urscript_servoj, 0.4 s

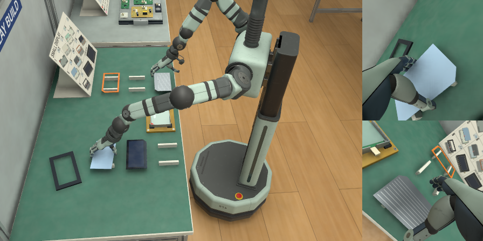R joints 141 -9 27 115 11 2 -2, 462 -19 876, -14 -6 -99, 91 38 -15, 81, tips 13 -31 89, 17 109 90, 3 111 91, -11 111 88. L joints 122 53 19 71 29 -11 -43, 547 524 827, -13 -5 -99, -92 -36 14, 81, tips 2 -8 105, 19 -107 92, 3 -107 94, -10 -108 90. Torso joints 671. Base. Camera 17 1337 2004, 17 -67 -72, -96 -29 4
servoj([2.4624, -0.1484, 0.4660, 2.0044, 0.1888, 0.0409, -0.0262]) # right
rq_move(0) # right
set_thumb([0.013, -0.031, 0.089]) # right
set_index([0.017, 0.109, 0.090]) # right
set_middle([0.003, 0.111, 0.091]) # right
set_ring([-0.011, 0.111, 0.088]) # right
servoj([2.1264, 0.9288, 0.3282, 1.2442, 0.5009, -0.1909, -0.7550]) # left
rq_move(0) # left
set_thumb([0.002, -0.008, 0.105]) # left
set_index([0.019, -0.107, 0.092]) # left
set_middle([0.003, -0.107, 0.094]) # left
set_ring([-0.010, -0.108, 0.090]) # left
set_torso([0.671])
set_base([0.000, 0.000, 0.0000])

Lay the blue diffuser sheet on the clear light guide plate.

servoj([2.4619, -0.1486, 0.4659, 2.0033, 0.1889, 0.0402, -0.0264]) # right
set_index([0.018, 0.109, 0.090]) # right
set_ring([-0.011, 0.111, 0.087]) # right
servoj([2.1892, 0.9231, 0.3123, 1.2531, 0.5412, -0.2155, -0.7628]) # left
rq_move(28) # left
set_thumb([0.001, -0.013, 0.105]) # left
set_index([0.018, -0.106, 0.093]) # left
set_middle([0.003, -0.106, 0.095]) # left
set_ring([-0.011, -0.107, 0.091]) # left
